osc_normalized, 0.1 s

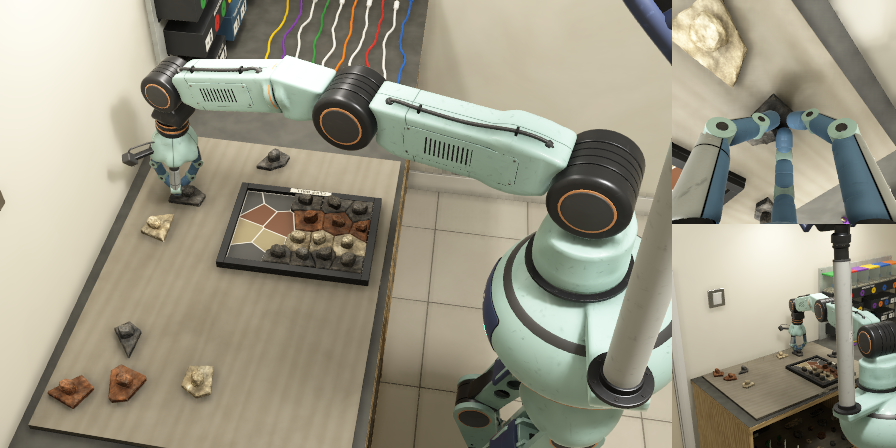R 708 -184 40, 9 -3 -100, 27 -96 5, 9, tips 0 -14 145, 11 6 145, -10 6 145. Base. Camera 222 876 1145, 11 -67 -73, -99 -17 1

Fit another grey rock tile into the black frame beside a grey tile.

[0.000, 0.000, 0.004, 0.000, 0.000, 0.000, 0.83, 0.000, -0.032, 0.011, 0.026, 0.013, 0.006, -0.028, 0.016, 0.006, 0.000, 0.000, 0.000]
